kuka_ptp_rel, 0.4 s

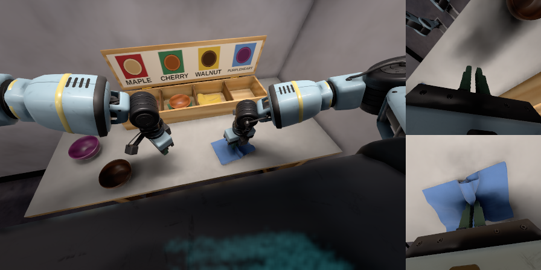R joints 111 43 -121 111 -100 62 63, 419 -217 16, -1 -1 -100, 13 -99 1, 6. L joints 120 23 -116 110 92 -67 28, 415 83 97, -1 1 -100, 83 56 0, 11. Torso joints 464. Base. Head -12 55. Camera 147 -14 550, 56 -11 -82, -20 -98 0

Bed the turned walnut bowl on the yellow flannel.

R: PTP_REL {A1 1.37, A2 0.54, A3 0.60, A4 1.13, A5 1.09, A6 1.21, A7 -0.04}
R: GRIP(4.5)
L: PTP_REL {A1 2.30, A2 8.70, A3 -2.81, A4 6.45, A5 -1.78, A6 0.70, A7 -2.40}
L: GRIP(20.1)
